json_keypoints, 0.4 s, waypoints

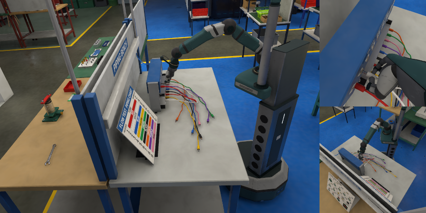R 400 591 170, -25 66 -70, 60 -46 -65, 1, tips 17 35 106, 19 58 108, 7 45 62. Base. Camera -842 1355 964, 72 -41 -55, -54 -84 -9
{"arm": {"points": [429.9, 511.0, 254.0, 393.2, 595.8, 176.5, 406.0, 585.8, 162.6], "thumb": [16.8, 35.5, 105.8], "index": [18.7, 58.1, 107.9], "middle": [6.5, 45.4, 62.3]}, "base": [0.0, 0.0, 0.000]}

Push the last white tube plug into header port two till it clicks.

{"arm": {"points": [437.4, 521.3, 258.3, 398.2, 601.6, 177.5, 409.9, 591.8, 164.6], "thumb": [20.2, 53.7, 95.2], "index": [22.2, 40.3, 96.2], "middle": [6.5, 45.3, 62.3]}}
